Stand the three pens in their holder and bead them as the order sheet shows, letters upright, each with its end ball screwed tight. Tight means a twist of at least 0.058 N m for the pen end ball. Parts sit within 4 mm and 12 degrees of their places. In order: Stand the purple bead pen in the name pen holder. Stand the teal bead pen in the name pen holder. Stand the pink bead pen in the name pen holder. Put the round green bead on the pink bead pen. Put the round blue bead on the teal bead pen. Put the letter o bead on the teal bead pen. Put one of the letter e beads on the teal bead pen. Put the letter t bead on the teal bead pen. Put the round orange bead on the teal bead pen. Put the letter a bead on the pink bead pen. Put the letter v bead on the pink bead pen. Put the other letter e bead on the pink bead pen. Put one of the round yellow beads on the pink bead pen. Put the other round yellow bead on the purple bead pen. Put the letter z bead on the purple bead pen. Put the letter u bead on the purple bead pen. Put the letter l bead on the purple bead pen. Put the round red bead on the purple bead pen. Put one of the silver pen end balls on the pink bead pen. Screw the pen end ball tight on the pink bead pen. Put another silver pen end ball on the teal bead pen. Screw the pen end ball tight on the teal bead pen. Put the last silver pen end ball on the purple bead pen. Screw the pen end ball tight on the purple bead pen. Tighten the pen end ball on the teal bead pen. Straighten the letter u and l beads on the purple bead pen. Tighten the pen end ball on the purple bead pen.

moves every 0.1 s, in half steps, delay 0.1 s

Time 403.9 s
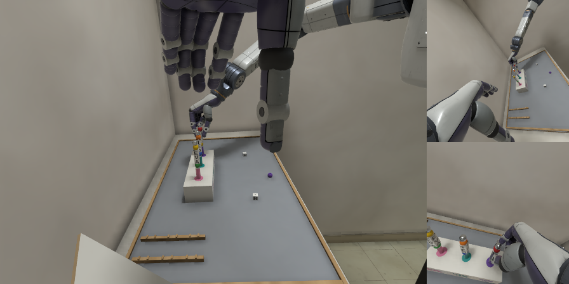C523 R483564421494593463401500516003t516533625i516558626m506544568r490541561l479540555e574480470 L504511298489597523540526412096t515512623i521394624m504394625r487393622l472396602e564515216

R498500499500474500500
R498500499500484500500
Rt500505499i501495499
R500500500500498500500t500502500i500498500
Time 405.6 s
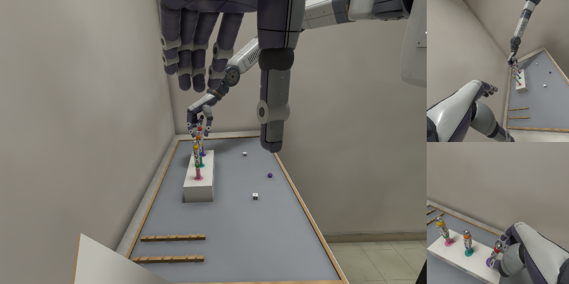C523 R483563421500593463400500500015t515526624i515568626m506543574r490540566l478539559e572478470 L504511298489597523540526412096t515512623i521394624m504394625r487393622l472396602e564515216

R500458517
R505442521502500501500
R515436518504500500500t500494500i500506500
R540442500511504498500
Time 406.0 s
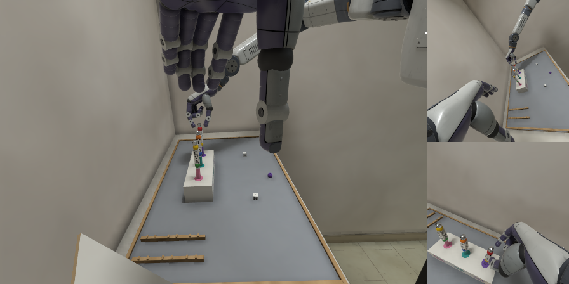C523 R485552425499593464400500501016t515525624i515569626m506543574r490540566l479539560e579475472 L504511298489597523540526412096t515512623i521394624m504394625r487393622l472396602e564515216

R567454480520506499500t500497500i500503500
R584460469526508499500t500492500i500508500
R592462464529510498500t500497500i500503500
R583466466526510499500t500489500i500510500
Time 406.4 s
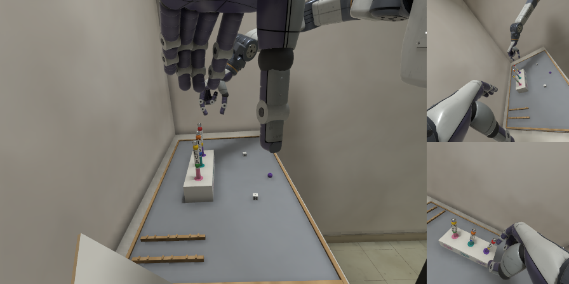C523 R502543420499598481400500507028t515517624i515577626m506543574r490540566l479539560e592475476 L504511298489597523540526412096t515512623i521394624m504394625r487393622l472396602e564515216

R568474472522508499500
R540486483513504499500
Rt500498500
R503502499
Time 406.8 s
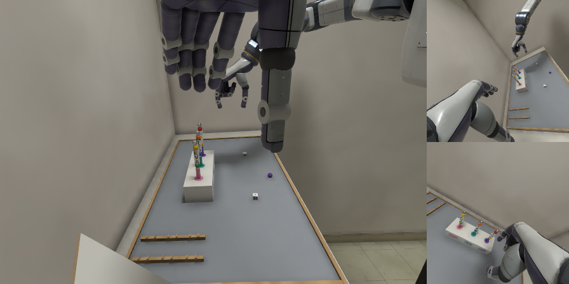C523 R511539416498600492401499511039t515509624i515584626m506543574r490540566l479539560e595476476 L504511298489597523540526412096t515512623i521394624m504394625r487393622l472396602e564515216

R500502500
hold
hold
hold
R477510511494506500500t500504500i500497500
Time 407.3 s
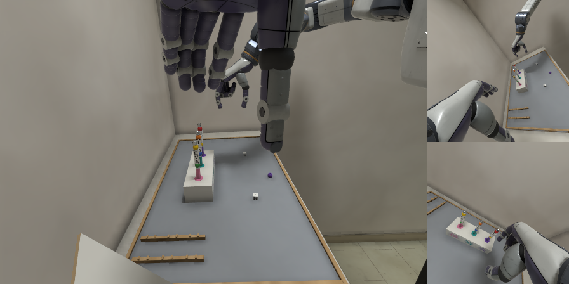C523 R511539416498600492401499511039t515509624i515584626m506543574r490540566l479539560e595476476 L504511298489597523540526412096t515512623i521394624m504394625r487393622l472396602e564515216

R454520521485512501500m500500499l500500499
R440526529480514503500t500509500i500493500m500500497r500500497l500500497
R433528533477516504500t500509500i500491500m500501500r499500500l500499500
R431530532477518504500t500502500i500497500m500500501l500500501
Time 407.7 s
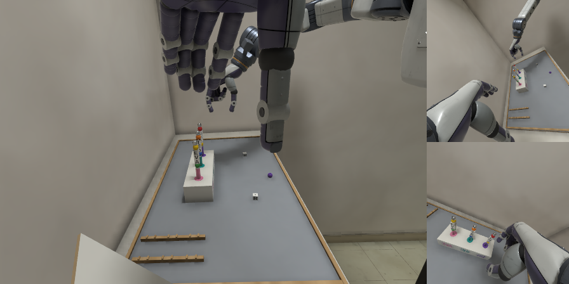C523 R499544421495598478402500521028t515517624i515577626m506543573r490540565l479539558e590476475 L504511298489597523540526412096t515512623i521394624m504394625r487393622l472396602e564515216

R433530531478520507500t500506499i500493499m500500499r500501499l500500499e465498491
R443536522481516506500t500503500i500494500m500500501r500500501l500500501e465500491
R455542511485512505500i500495500e460506492
R473546499t500503500i500496500r500500501l500500501e466508489
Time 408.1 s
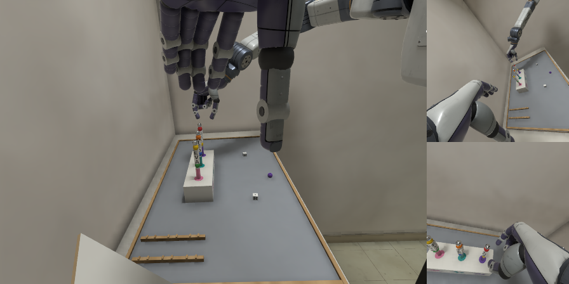C523 R486552426489593465405500532020t515522624i515570626m506543574r490540566l479539560e582476473 L504511298489597523540526412096t515512623i521394624m504394625r487393622l472396602e564515216

R485546488t500504500
R494544483t499500500i500499500
R496542482t500504499i500495499m500500499r500500499l501500499
R497536486t500502500i500499500m499500500r500500501l501500500
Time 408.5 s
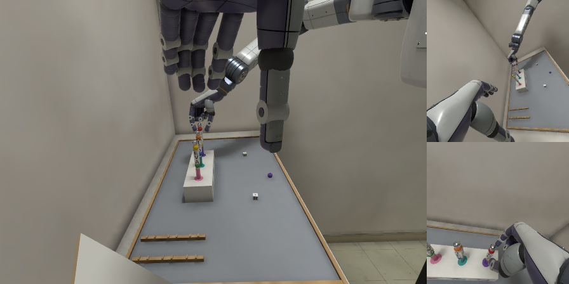C523 R484561423488593465405500533017t515524624i515568625m506544574r490540566l478539559e576479471 L504511298489597523540526412096t515512623i521394624m504394625r487393622l472396602e564515216

R497528490t500503499i500497499m500500499r500500499
R498516495t500507499i500494499m500500497r500500497l500500498
Rt500500501i500502500m500500501r500500501l500500501
Rr500500501l500500501
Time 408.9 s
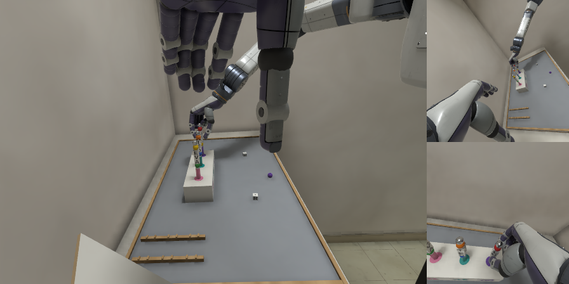C523 R484565421488593465405500533009t515529623i516563624m506543572r490540564l479539558e573481470 L504511298489597523540526412096t515512623i521394624m504394625r487393622l472396602e564515216

Rt500501501i500499501m500500502
Rt500505500i500497501
Rt500506500
Rt500505500i500494500
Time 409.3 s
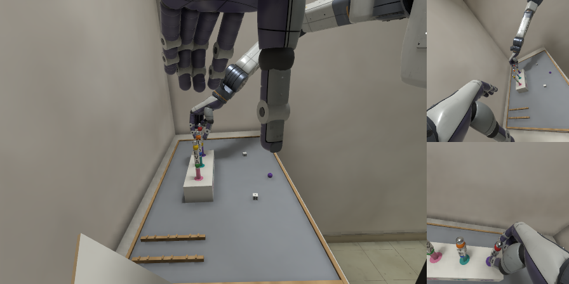C523 R484565421488593465405500533007t515531624i516564626m506543574r490540566l479539560e573481470 L504511298489597523540526412096t515512623i521394624m504394625r487393622l472396602e564515216

Rt500504500i500494500
Rt499505500i500493500
Rt500502499i501497499
Rt500506498i501493497m500500498r500500499l500500499
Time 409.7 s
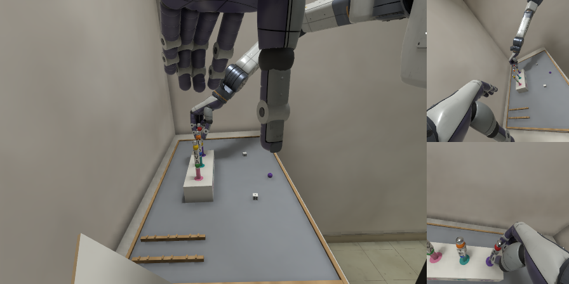C523 R484565421488593465405500533003t515534625i516560626m506543574r490540566l479539560e573481470 L504511298489597523540526412096t515512623i521394624m504394625r487393622l472396602e564515216

Rt501509496i502491496m500500497r500500497l501500497
Rm500500497
Rt501510497m500500497r500500497l501500497
Rm500500497r500500497l501500497
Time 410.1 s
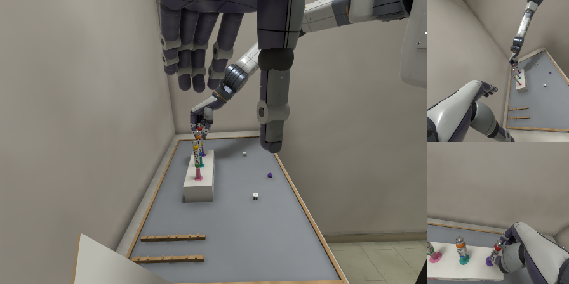C523 R484565421488593465405500533002t515534624i516558625m506544571r490540563l479539557e573481470 L504511298489597523540526412096t515512623i521394624m504394625r487393622l472396602e564515216

Rt501509498m500500497
Rm500500497r500500497l500500498
R500500500500490500500m500500497r500500497l500500498
R500500500500478500500
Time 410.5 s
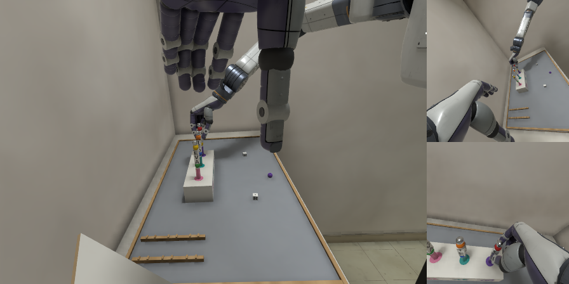C523 R484565421489593465405500530002t515534624i516559625m506544567r490540559l479539554e573481470 L504511298489597523540526412096t515512623i521394624m504394625r487393622l472396602e564515216

R497500501498472499500m500500497r500501498l500501498
R497500501498472499500
R497500501500472500500e489484496
R498500499500472500500m500501498r499501499l500501499e489488496 Le500498500
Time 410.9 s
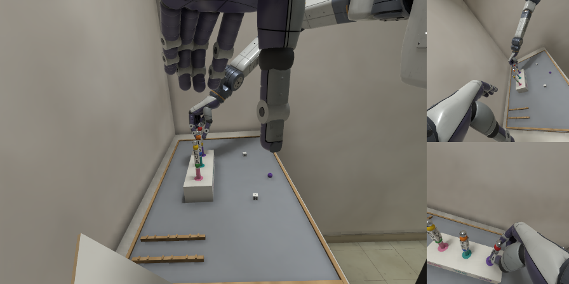C523 R484565421497593463400500510002t516534624i516559625m507544564r490541558l479540552e571477469 L504511298489597523540526412096t515512623i521394624m504394625r487393622l472396602e564515216

R497500501500474500500
R497498501502476501500
R498498499500482500500r500501499l500501499
hold
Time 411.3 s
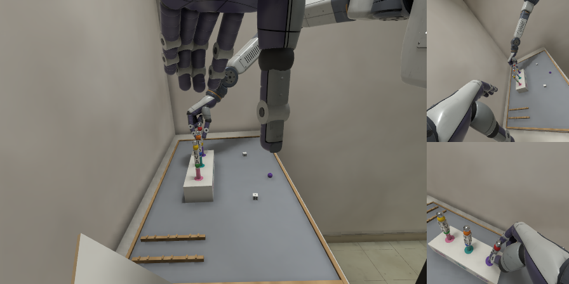C523 R483565421503593463400500493003t518534625i516559625m507545563r490542557l478541551e570477468 L504511298489597523540526412096t515512623i521394624m504394625r487393622l472396602e564515216

R500498500499498502500
hold
hold
hold
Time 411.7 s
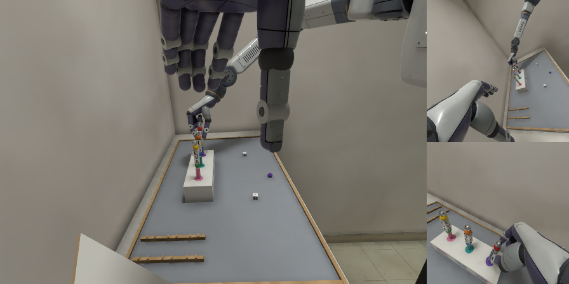C523 R483565421503593463400500492003t518534625i516559625m507545563r490542556l478542550e570477469 L504511298489597523540526412096t515512623i521394624m504394625r487393622l472396602e564515216

hold
Rt497509497i501492498r500501500
hold
R500498500
hold
R500498500
Rt498511497i501491497
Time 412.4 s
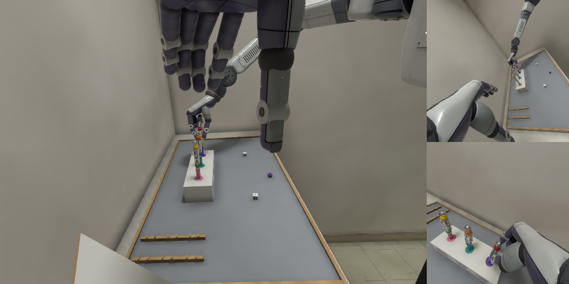C523 R483565421503593463400500492003t517534625i516559625m507545563r490543556l478542550e570477469 L504511298489597523540526412096t515512623i521394624m504394625r487393622l472396602e564515216

R500500500501494498500t498513496i502489496
R500500500500488500500
R498498499500484500500
R498498499500484500500
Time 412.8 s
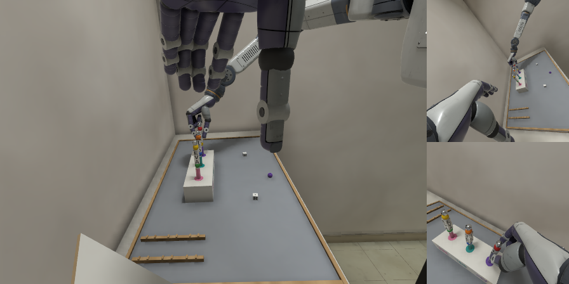C523 R483565421505593463401500487003t517534625i516558625m507545563r490543556l478542550e571480469 L504511298489597523540526412096t515512623i521394624m504394625r487393622l472396602e564515216

R498500499500484500500
R500498500500482500500
R500498500500482500500
R498500499500484500500
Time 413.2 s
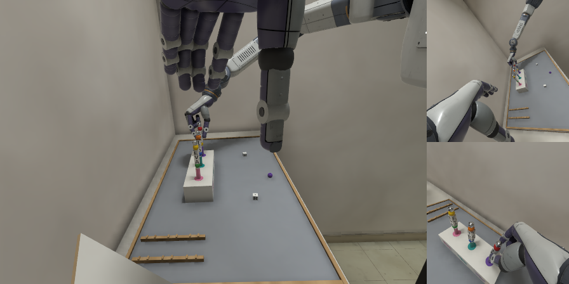C523 R483565421509593464403500474003t518534625i516559625m507545563r490543556l478542550e570483468 L504511298489597523540526412096t515512623i521394624m504394625r487393622l472396602e564515216

R498500499500488500500
Rt496512496
hold
hold
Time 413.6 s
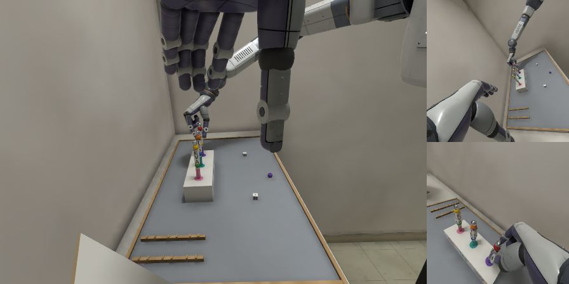C523 R483565421512593465405500468003t518534625i516559625m507545563r490543556l478542550e570484468 L504511298489597523540526412096t515512623i521394624m504394625r487393622l472396602e564515216

hold
Rt493513496
hold
hold
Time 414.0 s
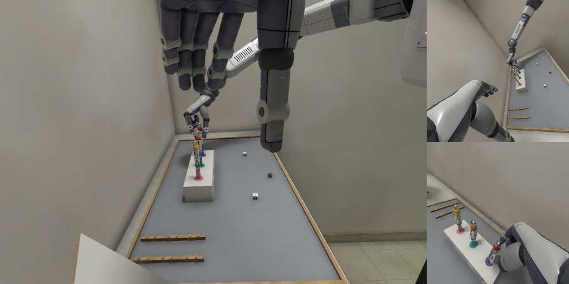C523 R483565421512593465405500468003t519533625i516559625m507545563r490543556l478542550e570484468 L504511298489597523540526412096t515512623i521394624m504394625r487393622l472396602e564515216

hold
hold
hold
hold
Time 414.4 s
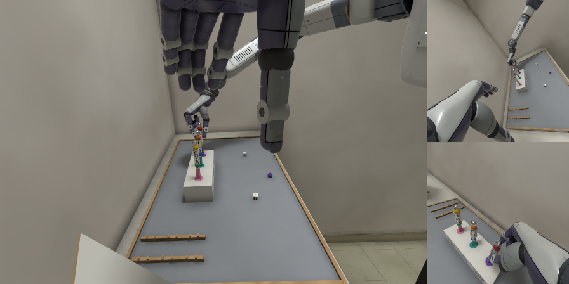C523 R483565421512593465405500468004t518533625i516559625m507545563r490543556l478542550e570484468 L504511298489597523540526412096t515512623i521394624m504394625r487393622l472396602e564515216

hold
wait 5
R502500501500510500500
R502500501500522500500
R502500501500528500500
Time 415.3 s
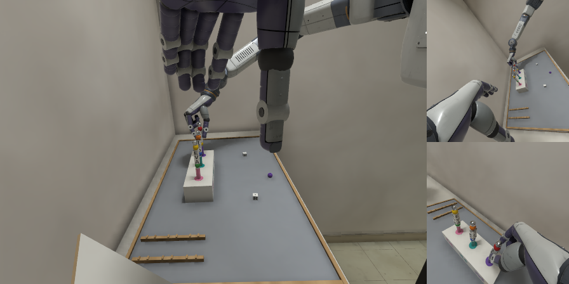C523 R483565421509593464403500476003t518533625i516559625m507545563r490543556l478542550e571483469 L504511298489597523540526412096t515512623i521394624m504394625r487393622l472396602e564515216

R502500501500528500500
R502500501500526500500
R502500501500524500500t496509497i501491498
R500500500500516500500t499503499i500497499
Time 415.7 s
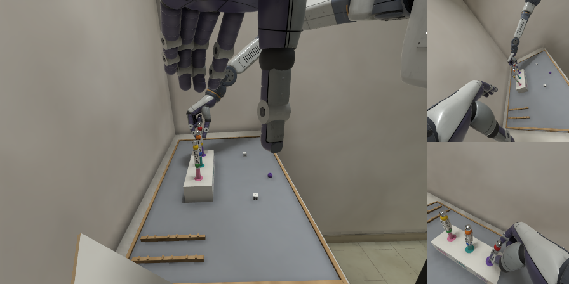C523 R483565421501593463400500496003t516534625i516559625m507545563r490543556l478542550e570477469 L504511298489597523540526412096t515512623i521394624m504394625r487393622l472396602e564515216

Rt501499500i500501500
Rt501497500i500503500
R500500500t501495500i500505500
Rt499492500i499509500m500499505r500499502l500498504
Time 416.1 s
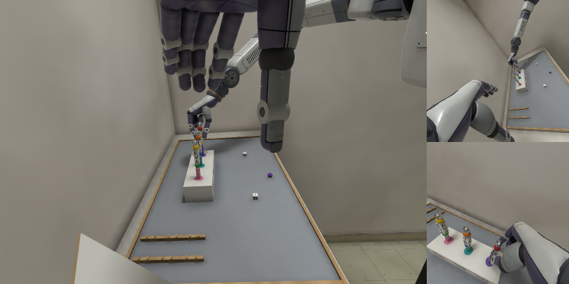C523 R483565421500593463400500499008t516530625i516562626m507545563r490543556l478542550e570476469 L504511298489597523540526412096t515512623i521394624m504394625r487393622l472396602e564515216

Rt499494500i499506500m500499504r500498506l500499503
Rt499497500m500499508r500499504l501498506
Rl501499503
Rt499501500m500501504r500500502l500500502
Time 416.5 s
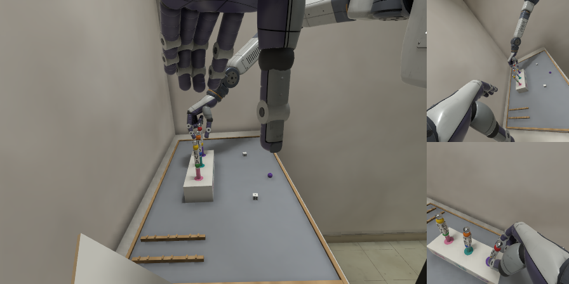C523 R483565421500593463400500499016t516525625i515568626m507543570r490541561l479539556e570476469 L504511298489597523540526412096t515512623i521394624m504394625r487393622l472396602e564515216

Rm500500502l500500502
Rm500500502r500500502
Rr500500502
Rm499500502r500500502l500500502
Rr500500502
R499496502l501500501
R499482508r500499501e518508509 Le500500500
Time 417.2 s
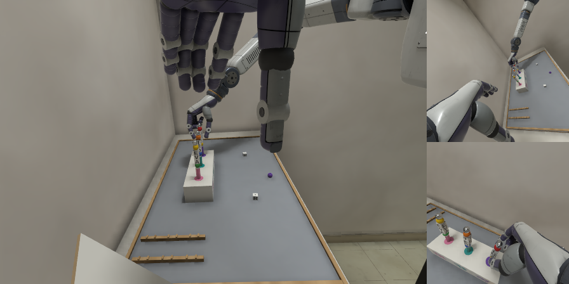C523 R483565421500593463400500499015t515526625i515568626m506543574r490541565l478539559e570476469 L504511298489597523540526412096t515512623i521394624m504394625r487393622l472396602e564515216

R501464515r500499501e532510512
R501454520
R501450520
R500452517
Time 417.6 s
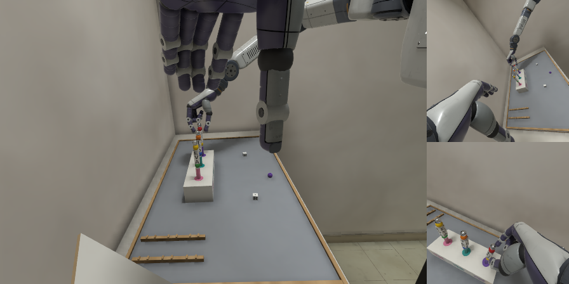C523 R483557425500593463400500499015t515526625i515568626m506543574r490540566l479539559e577476471 L504511298489597523540526412096t515512623i521394624m504394625r487393622l472396602e564515216

R499458515
R498476510
hold
R500500500
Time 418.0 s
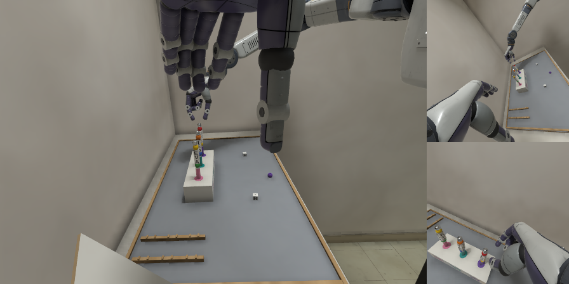C523 R483550427500593463400500499015t515526625i515568626m506543574r490540566l479539559e579475472 L504511298489597523540526412096t515512623i521394624m504394625r487393622l472396602e564515216

hold
R500500500
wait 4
R500502500
hold
hold
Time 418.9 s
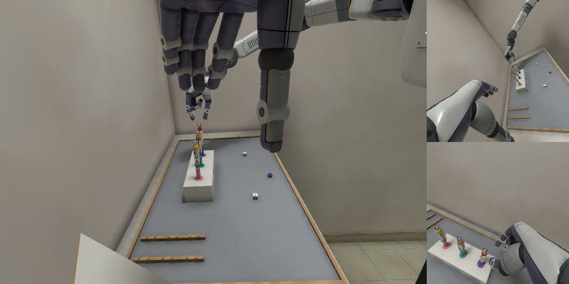C523 R483550427500593463400500499015t515526625i515568626m506543574r490540566l479539559e579476472 L504511298489597523540526412096t515512623i521394624m504394625r487393622l472396602e564515216

hold
R500498496506486500500
R500496489513474500500
R499494487516470502500
R499492487518468504500
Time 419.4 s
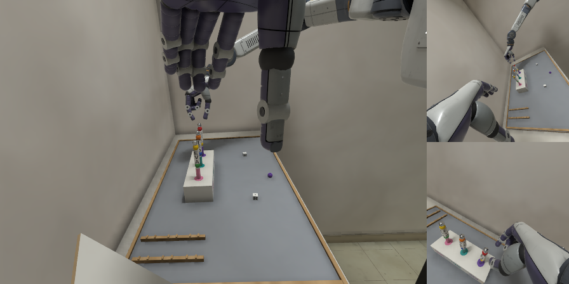C523 R484550426504595469401500486015t515526625i515568626m506543574r490540566l479539559e577475472 L504511298489597523540526412096t515512623i521394624m504394625r487393622l472396602e564515216

R500494487516468504500
R502494488515466506500
R502494488515468506500
R502496488517468506500e488490493
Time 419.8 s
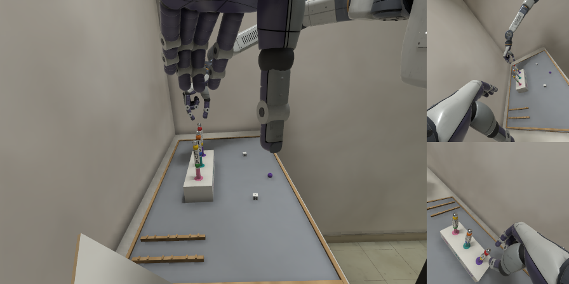C523 R484548424506598482407499462015t515526625i515568626m506543574r490540566l479539559e574475471 L504511298489597523540526412096t515512623i521394624m504394625r487393622l472396602e564515216

R501496485516468508500
R501494485514468509500
R502494488512468509500
R503496491512472509500
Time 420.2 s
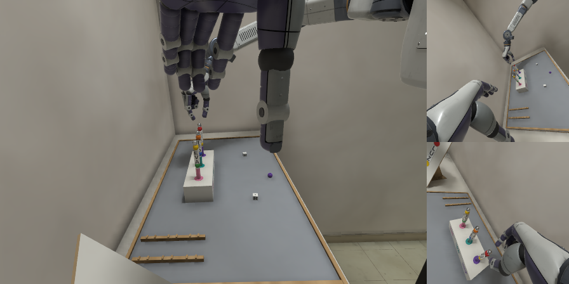C523 R484547421503600495419500441015t515526625i515568626m506543574r490540566l479539559e572474470 L504511298489597523540526412096t515512623i521394624m504394625r487393622l472396602e564515216

R502498494508482507500
hold
hold
hold
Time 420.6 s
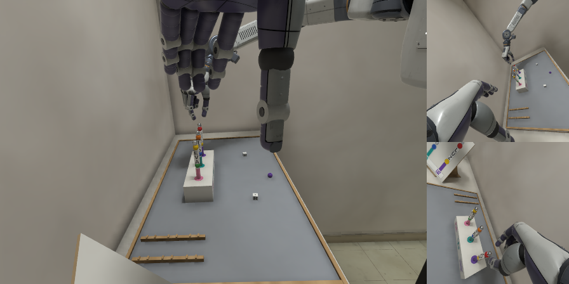C523 R484547421499600500426500433015t515526625i515568626m506543574r490540566l479539559e572475470 L504511298489597523540526412096t515512623i521394624m504394625r487393622l472396602e564515216

R500500500t500496500i500506501m500500504
Rt500485502i501517502m499504521
Rt500472500i504528500m499525542
Rt500468498i508529498m499549544
Rt500476497i506520497m501557528
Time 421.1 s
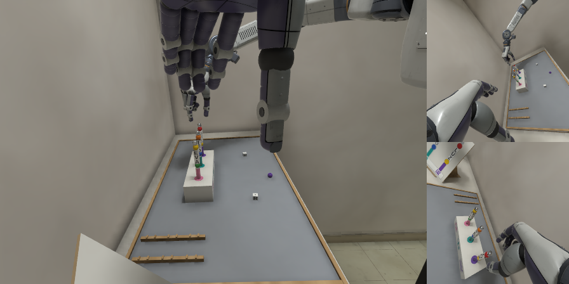C523 R484547421499600500426500433052t515506626i518591627m505555608r490540566l479539559e572475470 L504511298489597523540526412096t515512623i521394624m504394625r487393622l472396602e564515216

Ri505510498m501537508
Ri502503499m501519500
hold
hold
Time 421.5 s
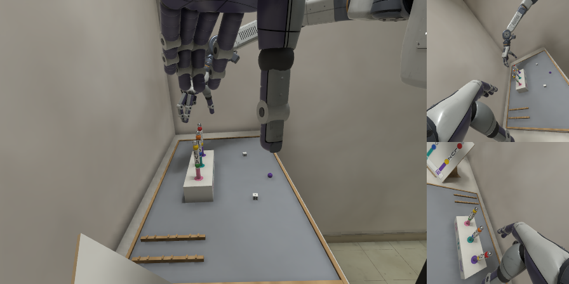C523 R484547421499600500426500433096t515488623i524605624m506604625r490540566l479539559e572475470 L504511298489597523540526412096t515512623i521394624m504394625r487393622l472396602e564515216

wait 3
Rt500513502i500490501m500492500
Rt500518502i500485501m500487500
Rt500516501i500487500m500487500
Rt500512500i500489500m500488500
